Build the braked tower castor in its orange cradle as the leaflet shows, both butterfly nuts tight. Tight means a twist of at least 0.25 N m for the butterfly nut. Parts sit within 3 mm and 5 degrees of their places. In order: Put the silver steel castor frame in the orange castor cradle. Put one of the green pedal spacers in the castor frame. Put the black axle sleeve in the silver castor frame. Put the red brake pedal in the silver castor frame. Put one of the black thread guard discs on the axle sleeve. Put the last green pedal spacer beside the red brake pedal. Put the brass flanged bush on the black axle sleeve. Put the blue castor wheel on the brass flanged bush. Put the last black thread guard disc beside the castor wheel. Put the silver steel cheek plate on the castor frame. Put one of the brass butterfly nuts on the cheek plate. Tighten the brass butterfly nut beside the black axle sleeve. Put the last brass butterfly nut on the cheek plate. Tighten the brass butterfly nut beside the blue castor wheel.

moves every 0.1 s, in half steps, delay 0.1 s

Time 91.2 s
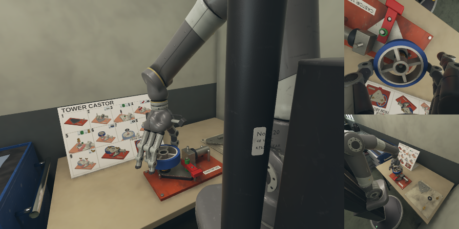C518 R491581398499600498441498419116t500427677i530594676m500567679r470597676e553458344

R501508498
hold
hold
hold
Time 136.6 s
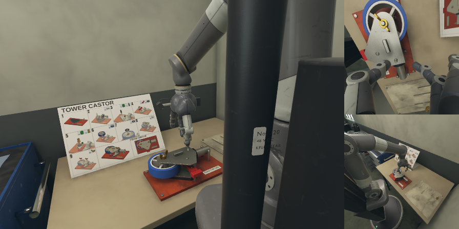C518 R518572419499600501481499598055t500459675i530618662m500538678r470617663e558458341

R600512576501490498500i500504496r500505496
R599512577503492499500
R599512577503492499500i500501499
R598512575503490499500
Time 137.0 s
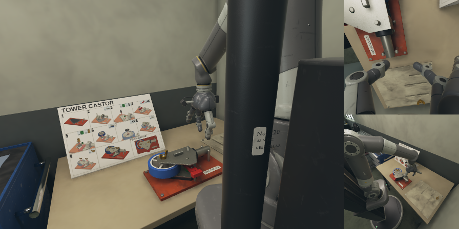C518 R540575436499600501474499597058t500459675i530623658m500540678r470624658e559459352

R598512575503490499500r500501499
R598512575503492499500
R598514575503492499500e528520566
R598514575503492499500r500502498e534524567
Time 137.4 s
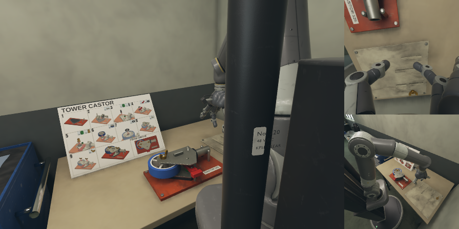C518 R562577453499600501467498594058t500458675i530625657m500540678r470623658e564463366

R600512576503492499500
R598512575503490499500
R594512574503490499500
R588512569503492499500
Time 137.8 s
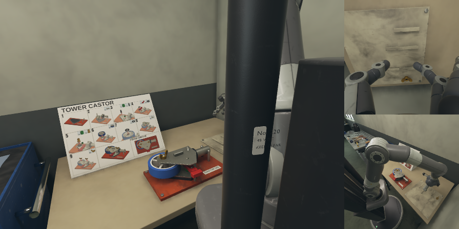C518 R584580469498600502460498592058t500458675i530625657m500540678r470623659e572470382

R581510560503494499500
R566512550503494499500
R551516540501494498500
R530524524
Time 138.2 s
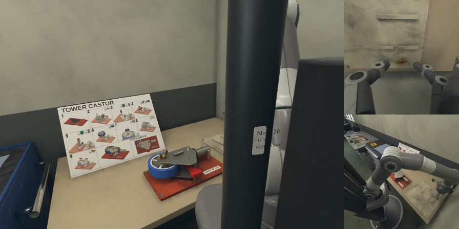C518 R600583482498600502455497589058t500458675i530625657m500540678r470623659e579479392

R513530509
R501518503503500499500
R497506501
R498500499
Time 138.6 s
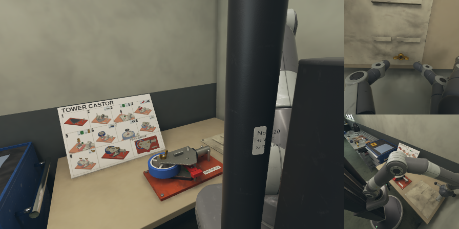C518 R603588484499600502454497589058t500458675i530625657m500540678r470623659e580481394

hold
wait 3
R499500497
hold
hold
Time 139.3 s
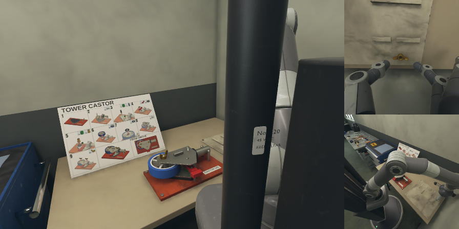C518 R603588484499600503454497589058t500458675i530625657m500540678r470623659e580481394

hold
R500516500500498500500
R500532500
R500538500
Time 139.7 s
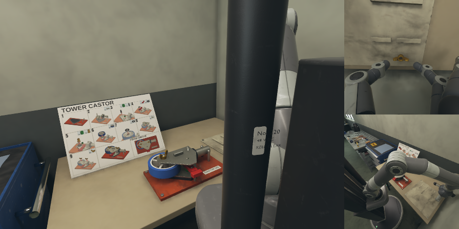C518 R603591484499600503453497588058t500458675i530625657m500540678r470623659e580482395

R500532500
R498526499
R500520500
R500510500
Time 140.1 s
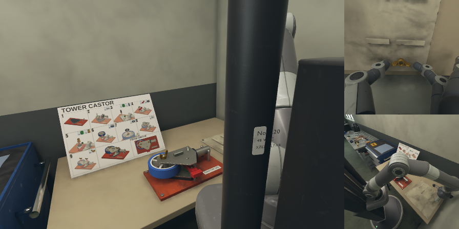C518 R603597484499600503453497588058t500458675i530625657m500540678r470623659e581483397

hold
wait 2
Rt500504500m500496500r500502498
Rm500495500
Rt500504500
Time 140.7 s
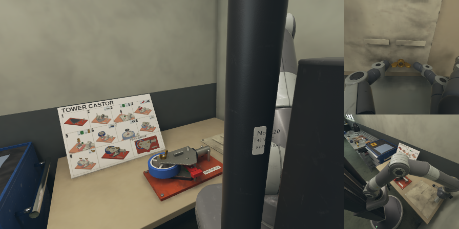C518 R603598484499600503453497588055t500460675i530625657m500538678r470623659e581483397

Rt500504500m500495500
Rt500500501m500499500
Rt500503500i500498502m500495499r500501499
Rt500506499i500494505m500491498r500498502
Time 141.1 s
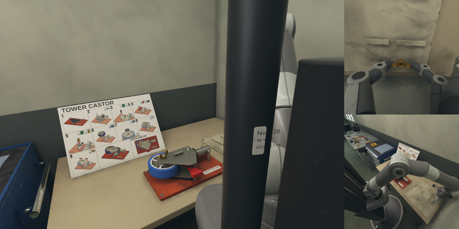C518 R603598484499600503453497588048t500462676i530625657m500534678r470622659e581483397

Rt500509498i500493506m500488497r500493505
R500498500i500493506r500491507
R500482500i500492506m500489498r500492506
R499462497i500492506r500496503
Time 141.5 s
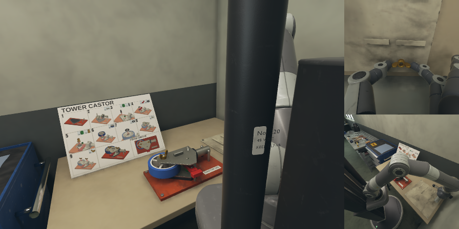C518 R603597484499600503453497588045t500464676i530618663m500532677r470611668e581483397

R491440491500502500500i500492506r500499501
R479428484500506500500i500492505
R452438462500512500500
R425456438500516500500i500497502r500499500
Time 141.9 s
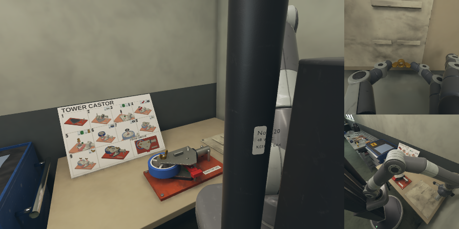C518 R600584481499600503457496590044t500464676i530607670m500532678r470609670e576476388

R411468426500518500500i500496502
R407472424499518502500
R407476424497516501500i500497501r500495503
R405478423497516501500i500497502r500493504
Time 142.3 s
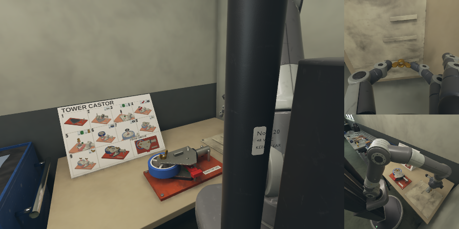C518 R580577465499600504469496595044t500464676i530602673m500532678r470607670e567465371

R404478422497518501500i500496502
R405476423499518502500
R407476424499516502500i500498501r500497501
R407478424497516501500i500498500m500489497r500497501
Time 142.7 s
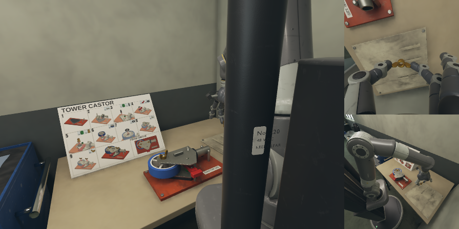C518 R559572448500600505482495598044t500464676i530598675m500532678r470601674e561459353

R405478425497518501500
R405476425497518501500i500498501r500496501
R407476424499516502500i500498501
R410478428499516502500
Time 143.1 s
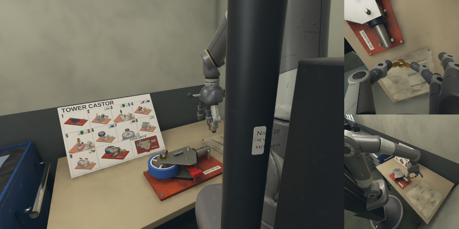C518 R538567431500600505496495600044t500464676i530597675m500532678r470596676e560457338

R416480433497516501500
R424482440497514501500
R437488449499510502500
R450496459499508502500
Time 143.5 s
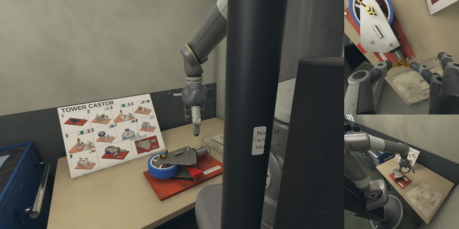C518 R521563416501600505507495600044t500464676i530595676m500532678r470594676e560457329

R470512476499506502500
R487526491
R496520498
hold
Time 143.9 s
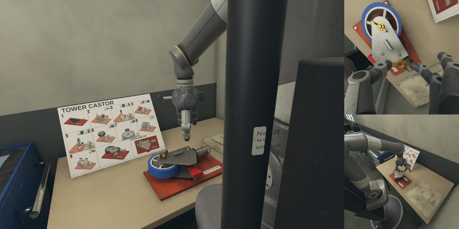C518 R515566412501600504511496599044t500464676i530595676m500532678r470594676e559457330

R500498500500502500500
hold
R500500500
hold
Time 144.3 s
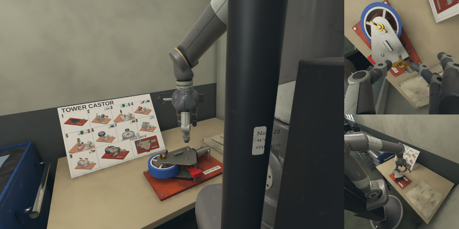C518 R515566412501600504511496599044t500464676i530595676m500532678r470594676e559457330

R503504499499498502500
R505508498
R505518498499500502500
R501526498
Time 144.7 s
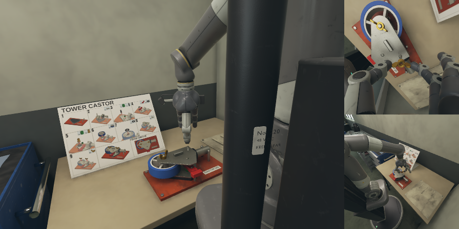C518 R515568411500600504511496599044t500464676i530595676m500532678r470595676e559457330

R500530500
R500528500
R500522500
R500514500
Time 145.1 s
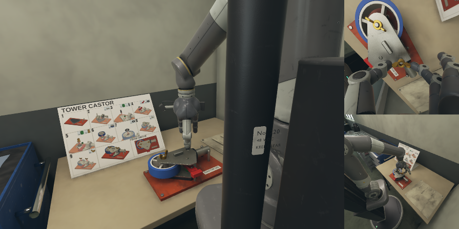C518 R515574411500600504511497599044t500464676i530595676m500532678r470595676e559457334

R500508500
R500506500
hold
hold
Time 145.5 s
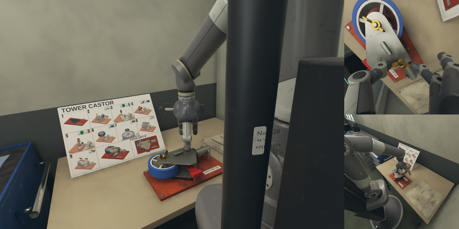C518 R515576411499600504511496599044t500464676i530595676m500532678r470595676e558457335

hold
R500508500
R500514500
R500510500
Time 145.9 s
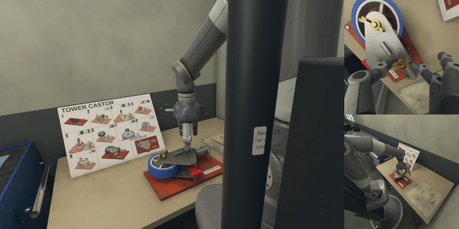C518 R515577411500600504511497599044t500464676i530595676m500532678r470595676e558457336

hold
R500500500
hold
Rt500506499m500492498
R500502500t500502500m500497500
Rt500499500m500501500
Rt500498500m500502500
R500500500t500496500m500503500
R500496500m500503500
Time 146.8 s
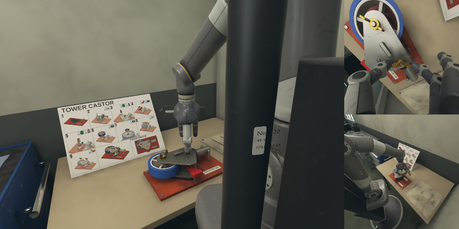C518 R515578411499600504511496599048t500463676i530595676m500534678r470595676e558457336

R504492497i500504498m500503500r500504498
R525492479496494500500t500499500i500516491r500517491
R545492459492488498500i500520489m500502500r500520489
R534492446494484499500i500519488
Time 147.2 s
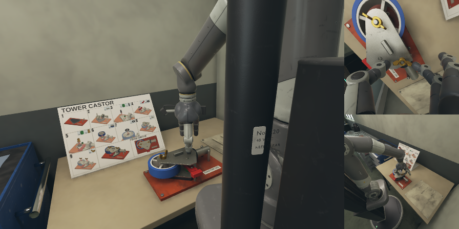C518 R519577408500600502508498600053t500460676i530604672m500537678r470604671e560457330

R509494443498484499500i500514490r500512491
R486498451501486498500i500506495r500510492
R475498463498486499500i500509492r500509493
R465500481498484499500i500505495
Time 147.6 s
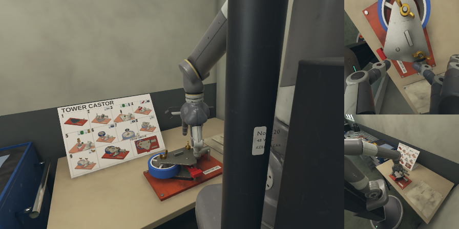C518 R520575397500600501496499600054t500460676i530620661m500538678r470620660e562458321

R460500498500484500500r500503498
R464500516499484502500
R473502533497484501500i500501499
R491502545498486499500m500503501
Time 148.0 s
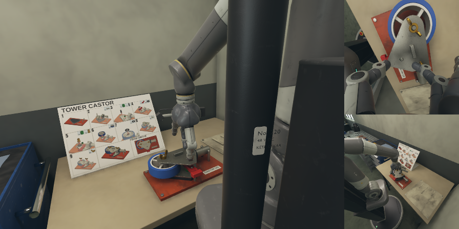C518 R512575397500600501484499599052t500460676i530624657m500535677r470625657e560457328

R510502549500486500500
R531502540502486501500m500505501
R545502527500486500500m500505501
R550500509500486500500m500505501
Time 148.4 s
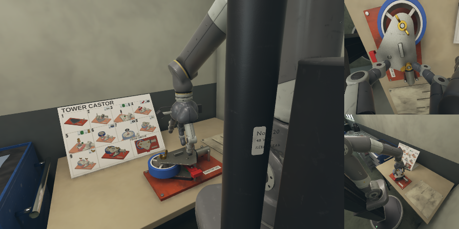C518 R516576406500600500473500596053t500460676i530624657m500537678r470624657e559457333

R549500490500486500500
R539500471500486500500
R524500461500486500500m500497499
R504500456500486500500m500495499
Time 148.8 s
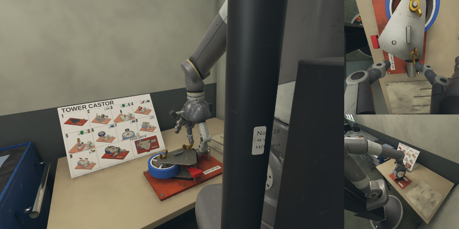C518 R525576403500600500462500592061t500460676i530624657m500544679r470624657e562458324

R485500460501484498500m500493499
R472500473499484497500m500492499
R459500491498486499500m500493499
R458502514497486501500
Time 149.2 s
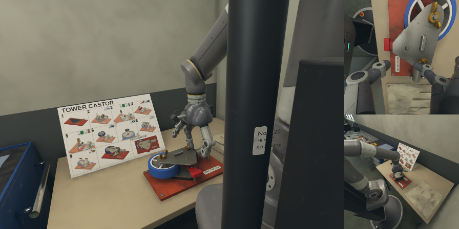C518 R521576396500600501451500587053t500460676i530624657m500537678r470624657e563458322

R467502530499484502500
R484502541500484500500m500503501
R501502548500484500500m500505501
R521500546500484500500m500507501
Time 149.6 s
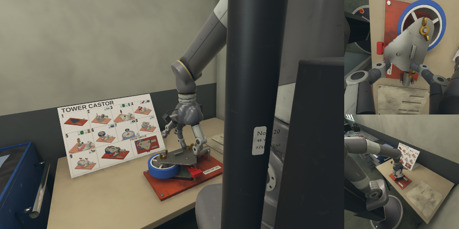C518 R516576403500600500442500581048t500460676i530624657m500532677r470624657e560457331

R537500536500486500500m500507501
R548500520500488500500m500507501
R552500501502486501500
R543500480502486501500
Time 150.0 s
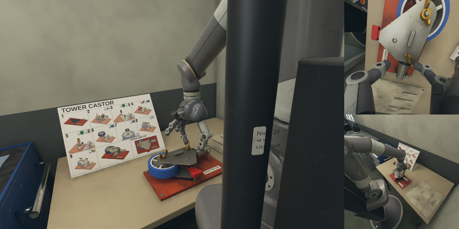C518 R523576409500600500432500574058t500460676i530624657m500542678r470624657e561457331

R531500465501486498500m500497500
R511502458499486497500m500494500
R493502459498486499500m500492499
R473500469498484499500m500492499
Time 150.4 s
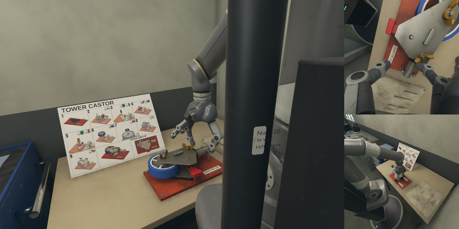C518 R528576402500600501425500566059t500460676i530624657m500543679r470624657e563458323

R461500483498484499500m500494499
R456500505500484500500
R461502524500484500500m500501500
R475502541500486500500m500504501
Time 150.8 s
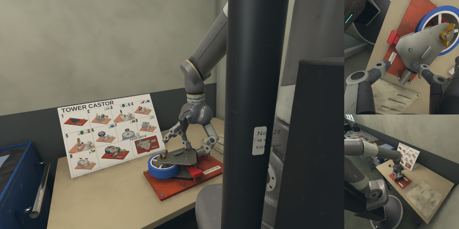C518 R521576400500600501417500556048t500460676i530624657m500532677r470624657e562457327

R491502550500486500500m500506501
R511502550500486500500m500508502
R530500544500486500500m500508501
R544500529500486500500m500506501
